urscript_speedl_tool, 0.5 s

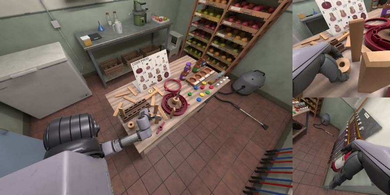R 427 287 -374, 0 100 0, 91 0 42, 96, tips 15 -12 123, 26 105 124, 5 106 125, -16 106 122, -40 102 103. L 29 758 361, 37 92 13, 34 0 -94, 48, tips 15 -14 124, 23 -77 126, 5 -78 126, -11 -40 66, -27 -37 60. Base. Head 65 54. Camera 789, 0 81 59, 100 0 0

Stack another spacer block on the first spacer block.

speedl(in_tool([0.000, 0.000, 0.000, 0.00, 0.00, 0.00]), a=5) # right
rq_move(0) # right
set_thumb([0.000, 0.000, 0.000]) # right
set_index([0.000, 0.000, 0.000]) # right
set_middle([0.000, 0.000, 0.000]) # right
set_ring([0.000, 0.000, 0.000]) # right
set_little([0.000, 0.000, 0.000]) # right
speedl(in_tool([0.008, 0.000, -0.020, 0.00, 0.00, 0.00]), a=5) # left
rq_move(180) # left
set_thumb([0.007, -0.088, -0.029]) # left
set_index([-0.004, 0.044, -0.013]) # left
set_middle([0.000, 0.047, -0.017]) # left
set_ring([0.000, 0.001, -0.010]) # left
set_little([0.000, 0.000, -0.009]) # left
set_base([0.000, 0.000, 0.000])
set_head([0.00, 0.00])
